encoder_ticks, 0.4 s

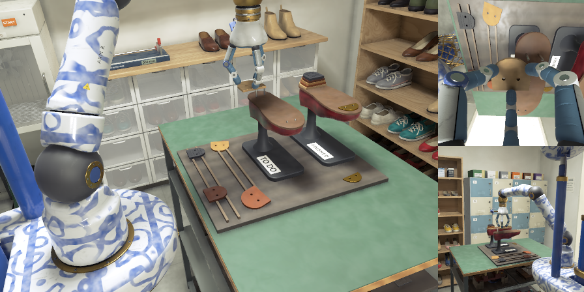R joints -52 29 -38 75 18 82 43, 504 228 244, -1 0 -100, 88 -47 -1, 46, tips 0 -29 147, 28 16 147, -28 17 147. Torso joints 530. Base. Camera 153 -591 566, 26 83 -50, 94 -34 -7
1462,2382,1616,2904,2254,2981,2536,46,0,-29,147,28,16,147,-28,17,147,530,0,0,2048

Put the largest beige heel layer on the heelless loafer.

1489,2437,1628,2821,2275,3001,2547,31,0,-19,144,15,9,143,-16,9,143,530,0,0,2048
